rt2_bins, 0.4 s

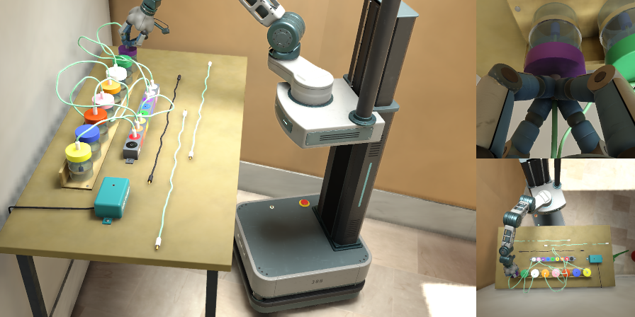R 636 -470 132, 45 -22 -87, 86 37 35, 6, tips 0 -10 153, 8 0 152, 0 15 156, -16 0 156. Base. Camera 734 1453 1049, -23 -76 -61, -97 24 6

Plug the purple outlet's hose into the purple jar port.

0 89 148 160 111 132 145 205 128 112 135 150 128 139 128 153 139 103 128 139 128 128 128
